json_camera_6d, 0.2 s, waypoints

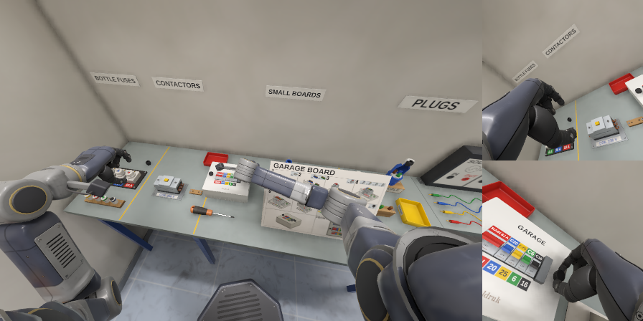R 23 79 774, 1 65 76, 18 -75 63, 7, tips 15 32 124, 15 63 125, 7 45 62, -10 43 56, -22 42 51. L -345 26 487, 0 33 94, 0 94 -33, 32, tips 15 -15 124, 15 -78 126, 7 -44 74, -10 -40 66, -22 -39 59. Base. Camera 725, 0 -67 -74
{"right": {"position": [0.023, 0.079, 0.774], "rotation": [-0.984, -0.130, 0.123, 0.179, -0.752, 0.635], "gripper": 0.007, "thumb": [0.015, 0.032, 0.124], "index": [0.015, 0.063, 0.125], "middle": [0.007, 0.045, 0.062], "ring": [-0.010, 0.043, 0.056], "little": [-0.022, 0.042, 0.051]}, "left": {"position": [-0.345, 0.026, 0.487], "rotation": [1.000, 0.000, 0.001, 0.000, 0.943, -0.334], "gripper": 0.032, "thumb": [0.015, -0.015, 0.124], "index": [0.015, -0.078, 0.126], "middle": [0.007, -0.044, 0.074], "ring": [-0.010, -0.040, 0.066], "little": [-0.022, -0.039, 0.059]}, "base": [0.000, 0.000, 0.000]}

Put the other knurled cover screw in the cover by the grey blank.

{"right": {"position": [0.020, 0.081, 0.774], "rotation": [-0.836, -0.404, 0.372, 0.549, -0.642, 0.536], "gripper": 0.000, "thumb": [0.017, 0.050, 0.117], "index": [0.019, 0.044, 0.119], "middle": [0.007, 0.045, 0.062], "ring": [-0.010, 0.043, 0.056], "little": [-0.021, 0.042, 0.050]}, "left": {"position": [-0.345, 0.026, 0.487], "rotation": [1.000, 0.001, 0.001, 0.000, 0.943, -0.334], "gripper": 0.031, "thumb": [0.015, -0.015, 0.124], "index": [0.015, -0.078, 0.126], "middle": [0.007, -0.044, 0.074], "ring": [-0.010, -0.040, 0.066], "little": [-0.021, -0.039, 0.059]}, "base": [0.000, 0.000, 0.000]}
